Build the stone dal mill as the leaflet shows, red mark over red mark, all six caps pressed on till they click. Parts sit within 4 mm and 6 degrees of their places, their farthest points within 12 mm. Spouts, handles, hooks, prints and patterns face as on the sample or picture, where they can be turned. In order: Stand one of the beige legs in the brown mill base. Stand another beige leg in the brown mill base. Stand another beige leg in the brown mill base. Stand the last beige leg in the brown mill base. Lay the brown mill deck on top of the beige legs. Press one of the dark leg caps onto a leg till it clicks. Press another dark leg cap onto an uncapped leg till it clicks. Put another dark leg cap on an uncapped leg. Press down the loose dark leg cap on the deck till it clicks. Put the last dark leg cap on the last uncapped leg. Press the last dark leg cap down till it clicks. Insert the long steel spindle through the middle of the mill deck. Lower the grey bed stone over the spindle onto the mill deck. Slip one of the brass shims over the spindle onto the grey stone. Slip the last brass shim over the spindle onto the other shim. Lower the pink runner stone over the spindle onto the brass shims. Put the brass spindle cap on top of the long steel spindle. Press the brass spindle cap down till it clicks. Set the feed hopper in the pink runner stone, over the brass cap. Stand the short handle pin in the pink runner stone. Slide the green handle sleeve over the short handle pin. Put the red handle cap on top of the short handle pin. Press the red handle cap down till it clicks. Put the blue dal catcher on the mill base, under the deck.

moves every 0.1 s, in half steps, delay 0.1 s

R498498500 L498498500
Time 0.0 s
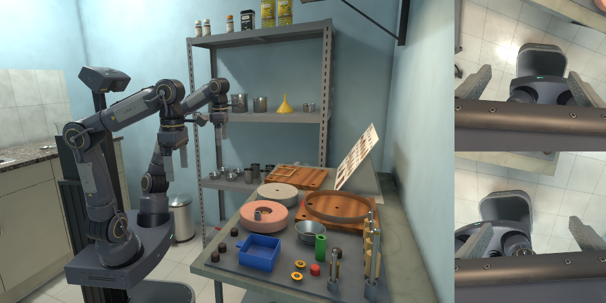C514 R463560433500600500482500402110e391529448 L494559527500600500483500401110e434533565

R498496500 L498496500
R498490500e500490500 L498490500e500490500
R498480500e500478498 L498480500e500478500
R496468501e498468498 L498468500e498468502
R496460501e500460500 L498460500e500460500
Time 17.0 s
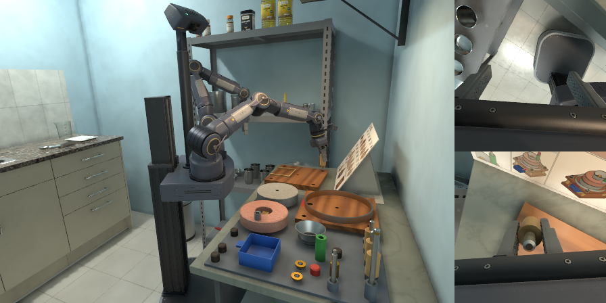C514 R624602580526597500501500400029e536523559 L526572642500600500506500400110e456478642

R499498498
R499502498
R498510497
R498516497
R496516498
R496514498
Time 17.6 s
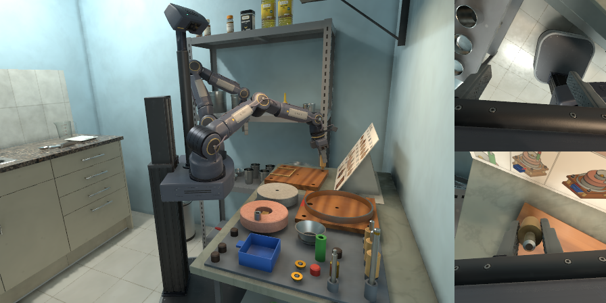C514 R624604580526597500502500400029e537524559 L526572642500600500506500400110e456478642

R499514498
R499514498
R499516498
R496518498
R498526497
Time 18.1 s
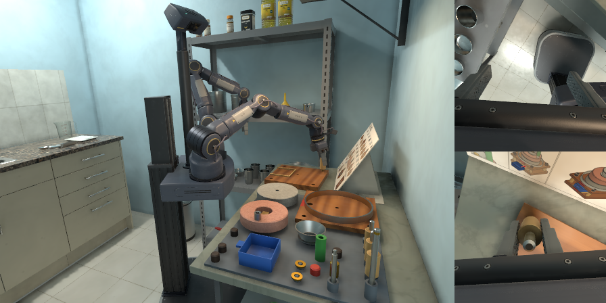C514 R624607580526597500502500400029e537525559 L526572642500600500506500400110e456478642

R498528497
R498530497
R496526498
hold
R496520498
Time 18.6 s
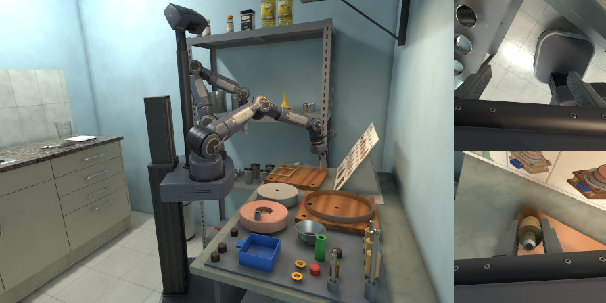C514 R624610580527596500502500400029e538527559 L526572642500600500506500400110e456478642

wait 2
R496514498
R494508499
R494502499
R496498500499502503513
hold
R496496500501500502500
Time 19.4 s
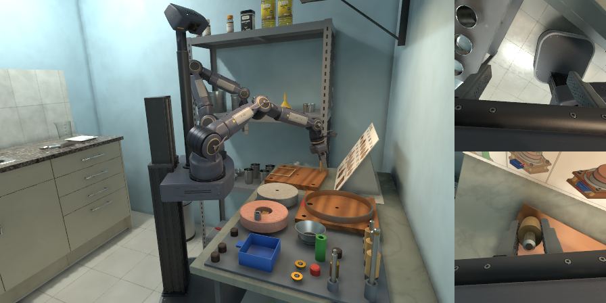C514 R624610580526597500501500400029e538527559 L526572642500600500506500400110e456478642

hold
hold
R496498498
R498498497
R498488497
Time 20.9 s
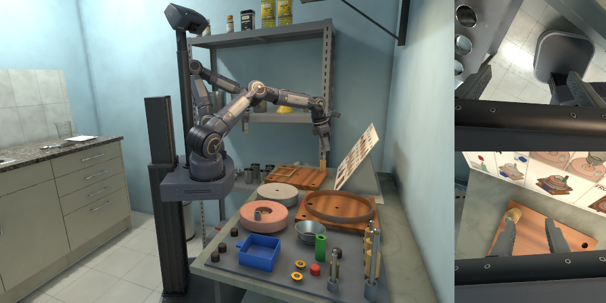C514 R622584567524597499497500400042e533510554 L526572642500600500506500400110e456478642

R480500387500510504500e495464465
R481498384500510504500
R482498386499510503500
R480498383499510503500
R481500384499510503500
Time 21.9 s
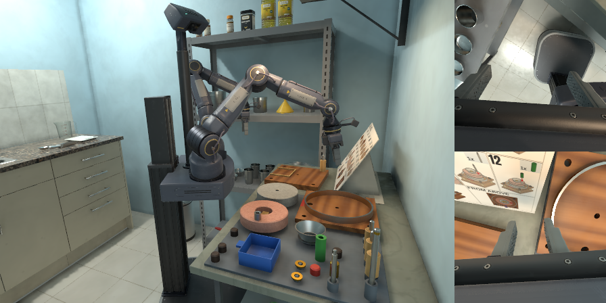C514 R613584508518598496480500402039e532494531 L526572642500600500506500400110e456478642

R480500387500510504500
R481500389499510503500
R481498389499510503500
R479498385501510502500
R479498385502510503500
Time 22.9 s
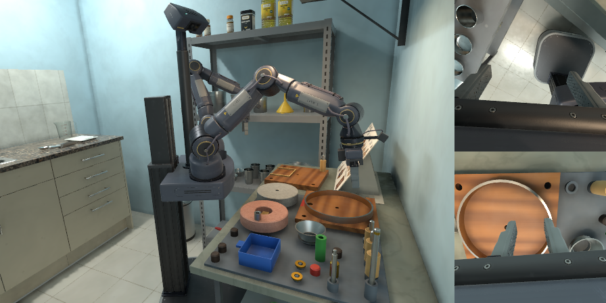C514 R603584450511599495464500407039e539497500 L526572641500600500506500400110e456478642

R480498387501510502500
R479500390501510502500e514544432
R482500393501510502500
R484506404499508503500
R485512421501506502500
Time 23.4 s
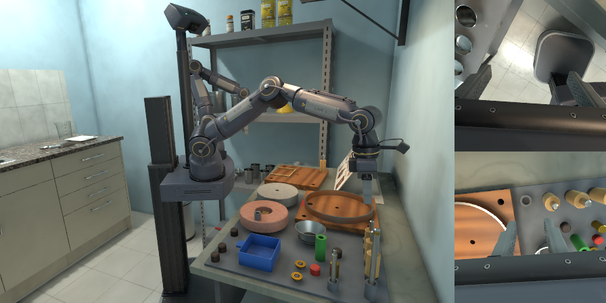C514 R599584421509600496455500411039e542507482 L526572641500600500506500400110e456478642

R490518452501504502500
R495516477
R498510494
hold
hold
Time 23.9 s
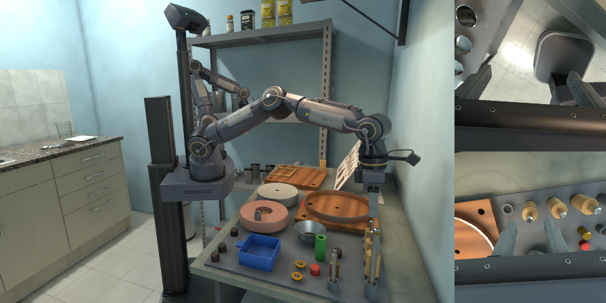C514 R598588412507600496453500412039e542515473 L526572641500600500506500400110e456478642

hold
R499506503
R499516503
R500532504
R501542502
R499546503
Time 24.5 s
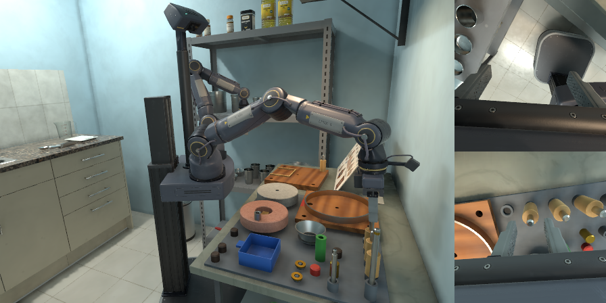C514 R598593413508600496453500412039e543516473 L526572641500600500506500400110e456478642

R498546501
R498548501
R497550499
R497542499
R498534501
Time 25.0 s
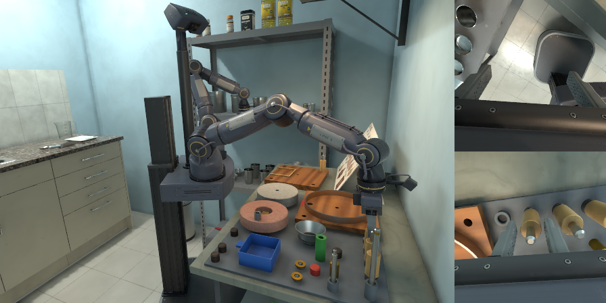C514 R598606413507600496453500412039e545522472 L526572641500600500506500400110e456478642

R498524501
R498516501
R498508501
hold
hold
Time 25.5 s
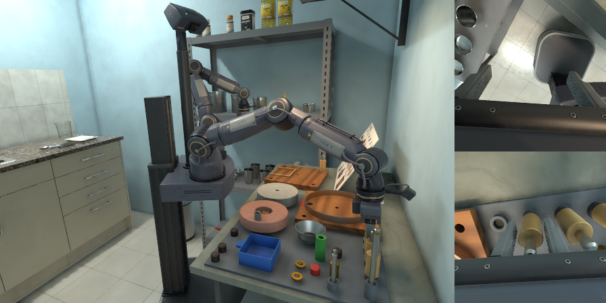C514 R598611413508600496453500412039e546525471 L526572641500600500506500400110e456478642

R498496501499500498461
Re506502506
hold
hold
hold
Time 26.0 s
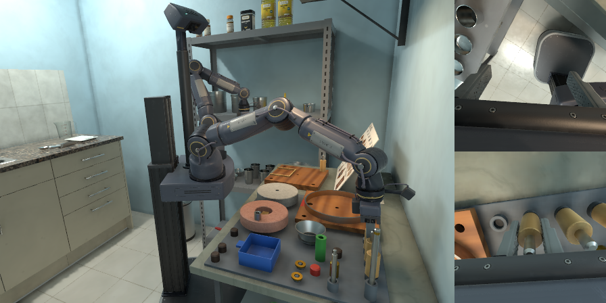C514 R598611413508600496453500412029e547525472 L526572641500600500506500400110e456478642

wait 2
R498488501
R498476501
R498454504
R497438514
R493430538501496502500
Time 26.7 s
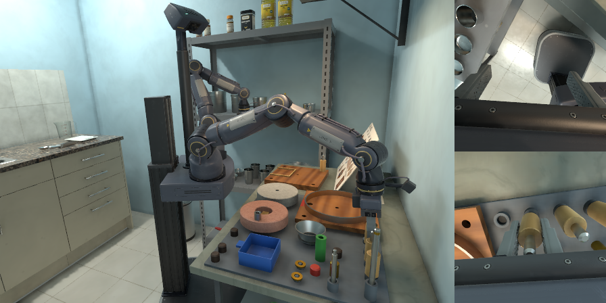C514 R598605413508600496453500412029e546522473 L526572641500600500506500400110e456478642

R491432565501494502500
R489446587500490500500
R489458602500490500500
R488468607500488500500e479438575
R489472609501488502500
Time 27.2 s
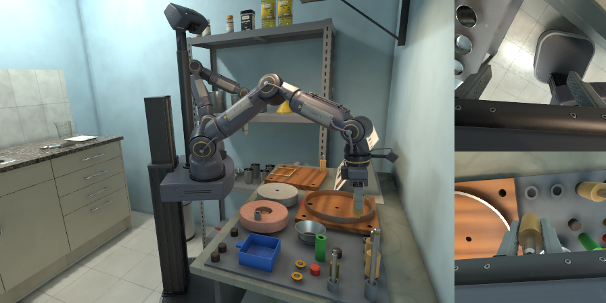C514 R596591432509600496459500409029e541505485 L526572641500600500506500400110e456478642

R487476610501488502500
R487478606500490500500
R487480610500488500500
R487484610500488500500e469466563
R488488607501488502500e472472560
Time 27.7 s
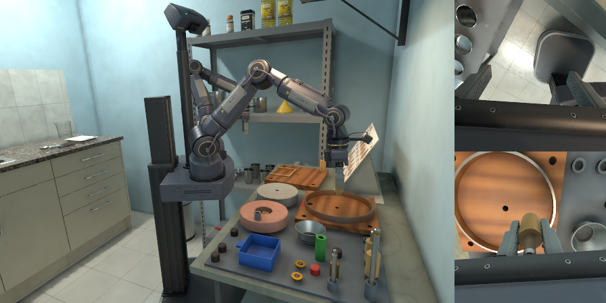C514 R593585461509600497469500405029e533491503 L526572641500600500506500400110e456478642

R487488610501488502500e470474557
R487490610500488500500e468478554
R486494608500488500500e470484553
R487496613502488499500e470486553
R489498609500488500500
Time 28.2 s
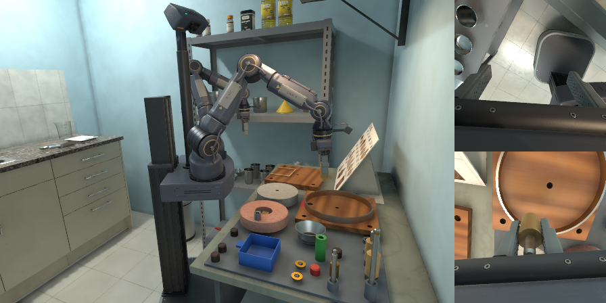C514 R590583489509600498480499402029e525485518 L526572641500600500506500400110e456478642

R489500609501488502500
R488502607501488502500
R487504613502488499500
R487506613502488499500e478504554
R487508610500488500500
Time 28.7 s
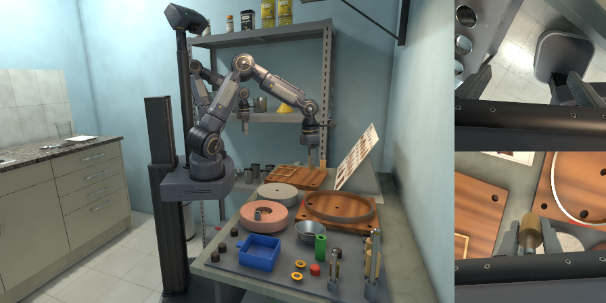C514 R588584518509600499490500401029e518483530 L526572641500600500506500400110e456478642

R487510610500488500500
R488510607500488500500
R488510607502488499500
R488512607502488499500
R488512607500488500500e487524551
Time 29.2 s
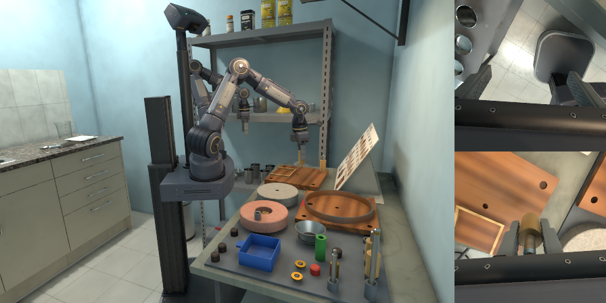C514 R585587546509600500501500400029e514486544 L526572642500600500506500400110e456478642

R486512608501488502500e488528555
R486514608500488500500
R488514607502488499500
R488516607502488499500
R488514607502488499500
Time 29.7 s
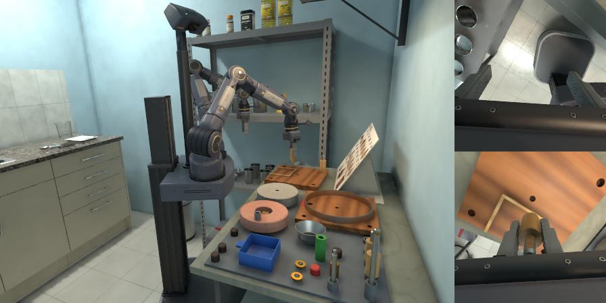C514 R582591575509600501511500401029e511493557 L526572642500600500506500400110e456478642

R488516607500488500500
R487516603500490500500e497546544
R490518592502490499500e500546540
R491524572502492499500e502542532
R493530549503494501500e508536523
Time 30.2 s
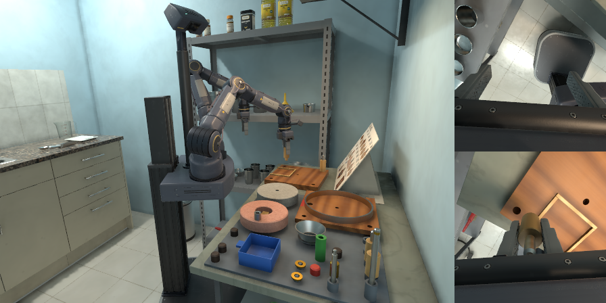C514 R580596601509600501521499402029e510504568 L526572642500600500506500400110e456478642

R496530527
R498522508
R498512501
hold
hold
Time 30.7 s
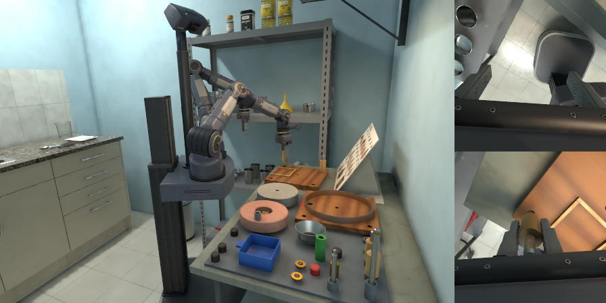C514 R579602606508600502523500403029e511510572 L526572642500600500506500400110e456478642

hold
hold
hold
R498498497
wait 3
R498506497
R498514497
R498518497
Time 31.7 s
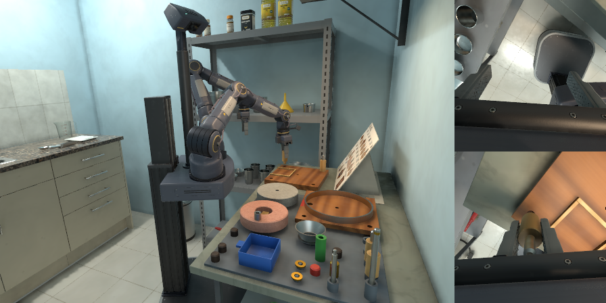C514 R579603606508600502523500403029e512510572 L526572642500600500506500400110e456478642

R499514498
R499514498
R497512499
R497514499
R499514498
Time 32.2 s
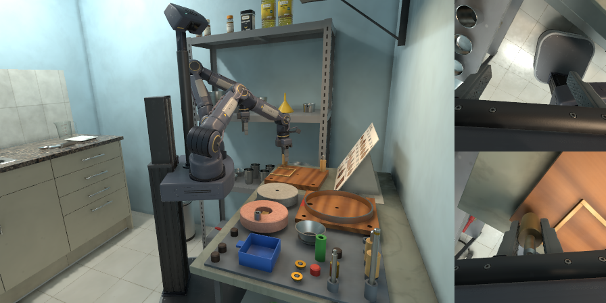C514 R579607606508600502523500403029e513512572 L526572642500600500506500400110e456478642

R498520497
R498524497
R498528497
R498528497
R498522497
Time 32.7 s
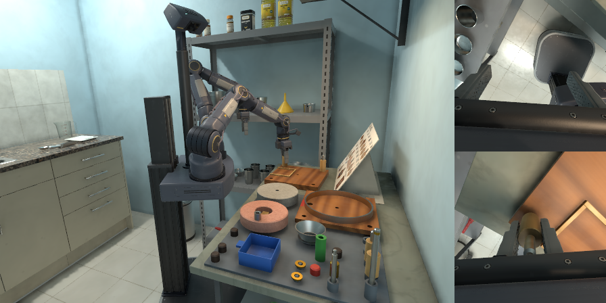C514 R579610606509600503523500403029e513513573 L526572642500600500506500400110e456478642

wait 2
R498512497
R496506498
R496502498
R496498498500500500513
R496496498
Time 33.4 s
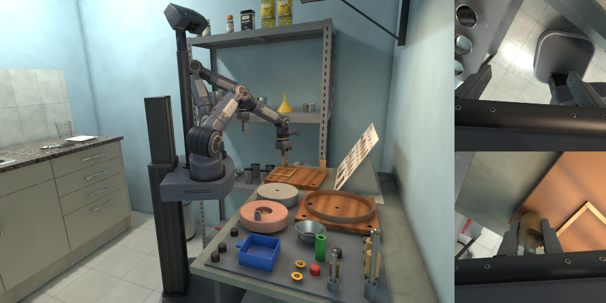C514 R579610606509600502523500403029e513514573 L526572642500600500506500400110e456478642

hold
hold
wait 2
R497498499
R497490499
R496476498
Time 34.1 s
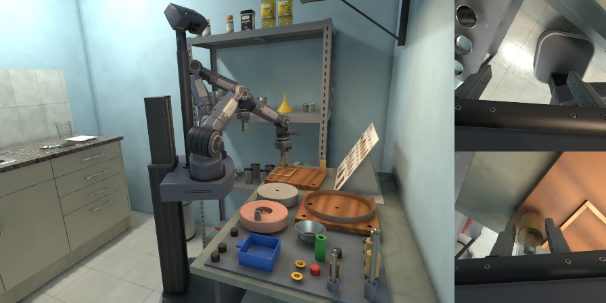C514 R579610606509600502523500403042e513513573 L526572642500600500506500400110e456478642

R498452497
R499430498
R500414496
R500408488e484464482
R502420466500504500500e483460477
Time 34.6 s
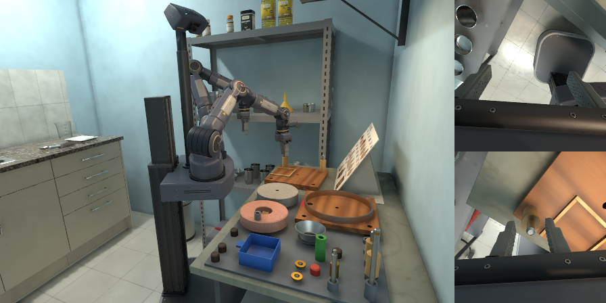C514 R579597606509600502523500403042e510507570 L526572642500600500506500400110e456478642

R500440441500506500497e486456471
R503468412498508501500e491454463
R505486392498510501500e496458460
R507498384500512500500e501462457
R504498384500512500500e503464456
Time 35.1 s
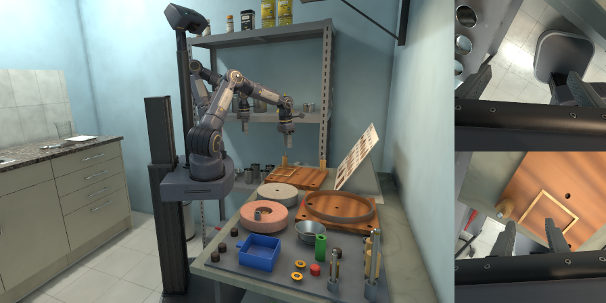C514 R580584589509600502517500402042e507495562 L526572642500600500506500400110e456478642

R504498384500512500500e505468456
R505500381500512500500e509470454
R506500382500512500500e511474455
R505498385498512501500e513478454
R505498385498510501500e513482454
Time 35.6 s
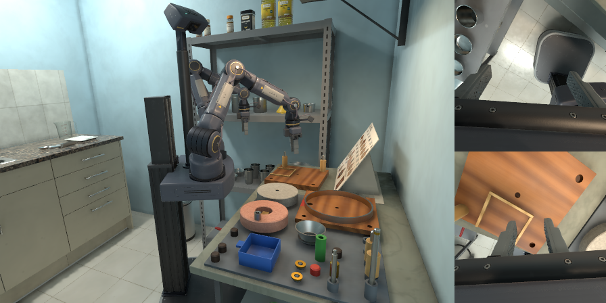C514 R582584560509600501507501400039e509487549 L526572642500600500506500400110e456478642

R506500382499510498500
R504500384500512500500
R504498384500512500500
R505498385500512500500
R506498382499512498500e520494454
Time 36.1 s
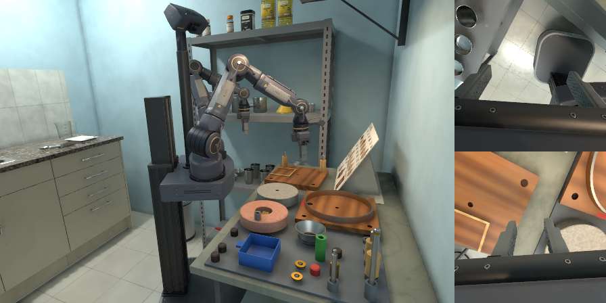C514 R584584530509600500497501400039e513482536 L526572642500600500506500400110e456478642

R505498385498512501500e522498457
R504498384498512501500e525500453
R505498385500512500500e524502449
R505498385499512498500e526506448
R507498384499512498500e526510448
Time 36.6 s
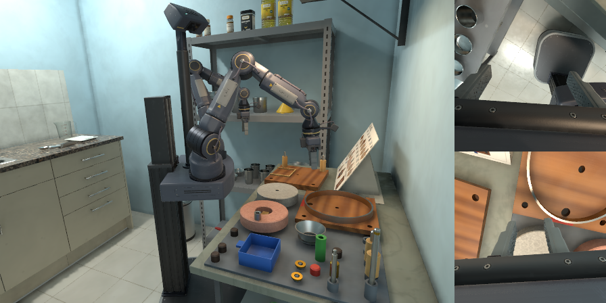C514 R585584500508600499486500401039e519482523 L526572641500600500506500400110e456478642

R505498385500510500500e528512447
R505500385500510500500e529516446
R506500387500512500500e529518446
R506500387500512500500e529522446
R505498385499512498500e529526446
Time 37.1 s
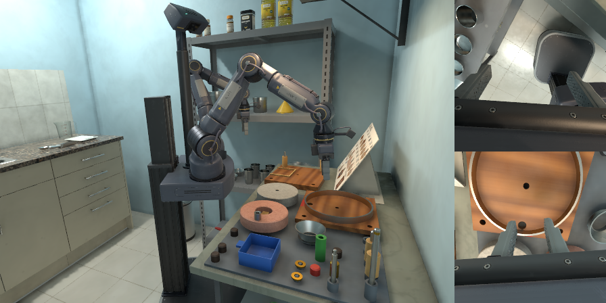C514 R587584470508600498476500403039e526485509 L526572641500600500506500400110e456478642

R504498384499512498500
R505498385500512500500
R505498385500512500500
R505498385499512498500
R506498382499510498500
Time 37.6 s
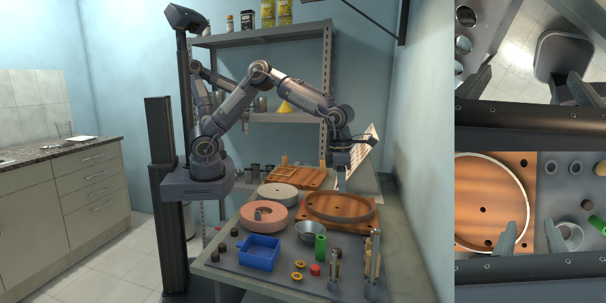C514 R589584441508600498466501406039e534493493 L526572641500600500506500400110e456478642

R506498387499510498500e525558432
R504500384498512501500
R504500388500512500500
R504504402499510498500
R503510420499508498500
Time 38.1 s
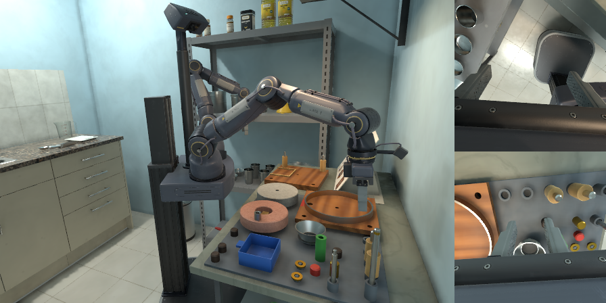C514 R591584411507600497457500410039e539509474 L526572641500600500506500400110e456478642

R504516450
R501518476499502498500
R501510494
hold
hold
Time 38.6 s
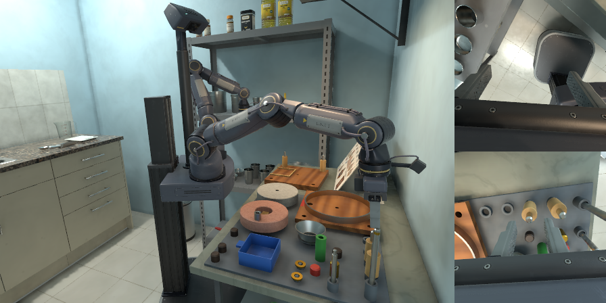C514 R592588399508600496453500412039e539520463 L526572641500600500506500400110e456478642

hold
hold
hold
R498496504
hold
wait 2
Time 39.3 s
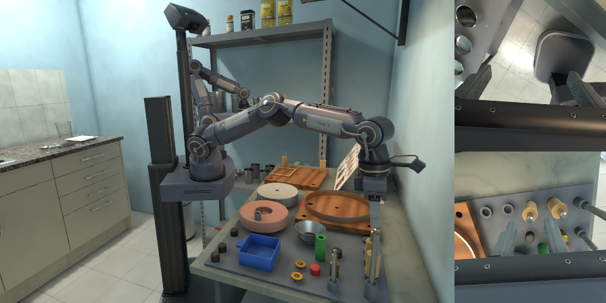C514 R592588400508600496454500411039e539520464 L526572641500600500506500400110e456478642

R498508501
R499516503500502500500
R499532503
R501540502
R498548501
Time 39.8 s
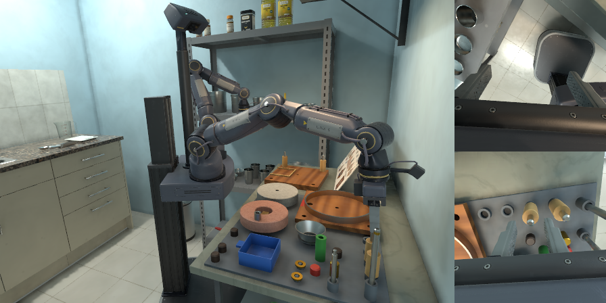C514 R592593400508600496453500412039e540521464 L526572641500600500506500400110e456478642

R498548501
R498548501
R498548501
R498542501
R498532501
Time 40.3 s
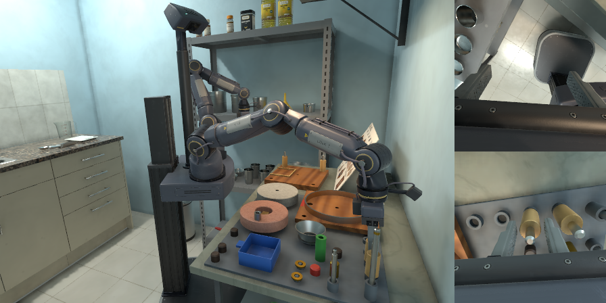C514 R592606400508600496453500412039e542526463 L526572641500600500506500400110e456478642

R498524501
R498516501
R498508501
Re506508506
hold
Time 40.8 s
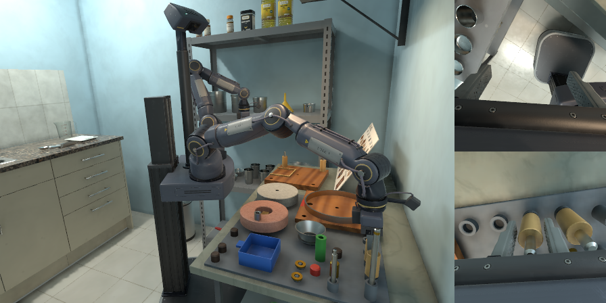C514 R592611400508600496453500412039e542529462 L526572641500600500506500400110e456478642

R498498501500500500461
hold
hold
hold
hold
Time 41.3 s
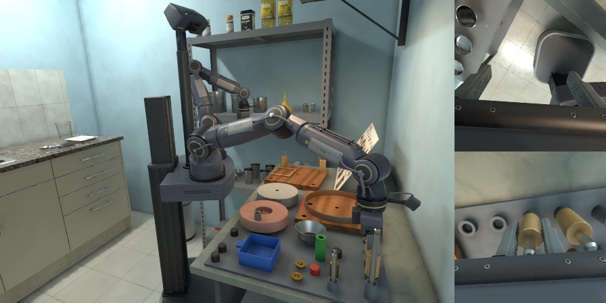C514 R592611400508600496453500412029e543530463 L526572641500600500506500400110e456478642

hold
R498496501
R498488501
R498476501
R497454507
R499438517
R501432542500498500500
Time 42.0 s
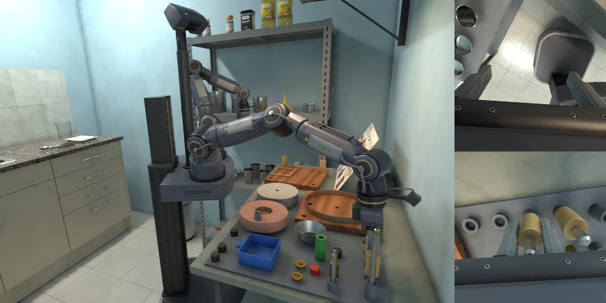C514 R592607400508600496453500412029e542527463 L526572641500600500506500400110e456478642

R502440570
R502456592498496501500
R502468603500496500500
R501476606501496502500e496440579
R501476609501496502500e493446578
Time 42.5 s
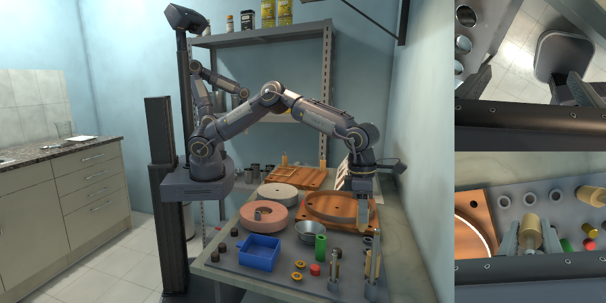C514 R593594418508600496455500411029e541509478 L526572641500600500506500400110e456478642

R502478608501494502500e487452572
R502478608e482456568
R502480608500496500500e481460567
R502480610500496500500e478464569
R501484609500496500500e477470564
